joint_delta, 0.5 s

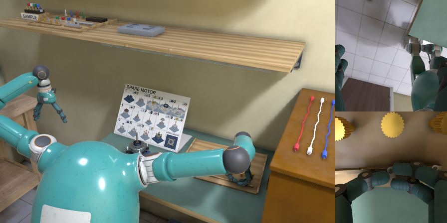R joints 95 130 -88 111 -73 70 -80, 318 -566 866, 0 -1 -100, -18 -98 2, 1, tips 0 -11 130, 12 10 131, -12 6 130. L joints 127 109 -57 122 -52 115 -38, 320 341 1095, 0 0 -100, 0 -100 0, 126, tips 0 75 145, 12 -74 147, -12 -74 147. Torso joints 379. Camera -834 -500 1815, 86 20 -46, 22 -98 0

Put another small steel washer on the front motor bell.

R508480609538515588661499t500502499i500497498m500500500
